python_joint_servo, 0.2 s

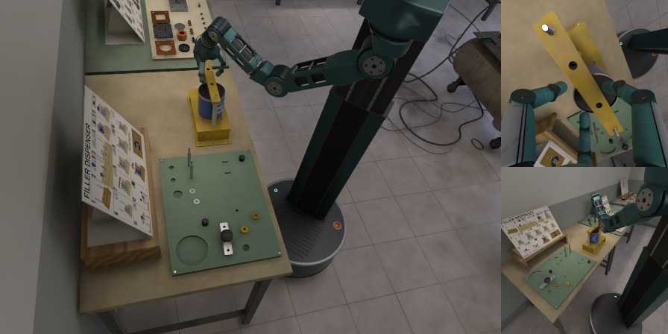R joints 82 45 77 -16 -88 -162, 120 -557 1014, -3 5 -100, 28 96 4, 63, tips 0 -40 152, 34 20 153, -34 20 152. Torso joints 722. Base. Camera 1084 73 1974, -56 -22 -80, -51 85 13
arm.servo_j([1.438, 0.782, 1.347, -0.281, -1.528, -2.823])
arm.gripper.move(0.063)
arm.move_thumb(0.000, -0.040, 0.152)
arm.move_index(0.034, 0.020, 0.153)
arm.move_middle(-0.034, 0.020, 0.152)
torso.move(0.722)
base.move(0.000, 0.000, 0.000)

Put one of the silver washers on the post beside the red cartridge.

arm.servo_j([1.438, 0.787, 1.347, -0.281, -1.535, -2.826])
arm.move_index(0.035, 0.020, 0.153)
arm.move_middle(-0.035, 0.020, 0.152)
